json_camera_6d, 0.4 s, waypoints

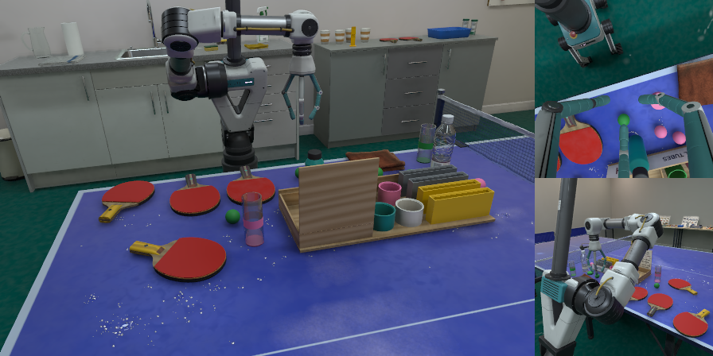R 114 -200 1309, 4 89 45, 81 23 -53, 54, tips 0 -32 200, 29 17 200, -30 17 200. Base. Camera 576, -4 -90 -44
{"arm": {"position": [0.114, -0.200, 1.309], "rotation": [0.581, -0.383, 0.718, 0.813, 0.233, -0.534], "gripper": 0.054, "thumb": [0.000, -0.032, 0.200], "index": [0.029, 0.017, 0.200], "middle": [-0.030, 0.017, 0.200]}, "base": [0.000, 0.000, 0.000]}

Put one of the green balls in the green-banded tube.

{"arm": {"position": [0.107, -0.094, 1.268], "rotation": [0.804, -0.290, 0.519, 0.593, 0.329, -0.735], "gripper": 0.047, "thumb": [0.000, -0.032, 0.200], "index": [0.027, 0.015, 0.200], "middle": [-0.027, 0.016, 0.200]}, "base": [0.000, 0.000, 0.000]}
